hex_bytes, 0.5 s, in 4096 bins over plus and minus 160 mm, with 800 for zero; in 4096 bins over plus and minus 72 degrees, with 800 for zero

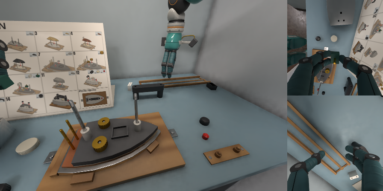R 115 136 422, 0 100 0, -46 0 -89, 51, tips 0 -35 146, 12 34 147, -12 34 147. L -246 54 144, 0 100 1, -31 -1 95, 17, tips 0 17 145, 12 -17 146, -12 -17 146. Base. Head -8 32. Camera 226, 0 53 85, 100 0 0

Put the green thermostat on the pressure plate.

80080080080080080097D800800800800800800800800800800800800800800800FB78008008008008008008008008007E75BC9B0800800
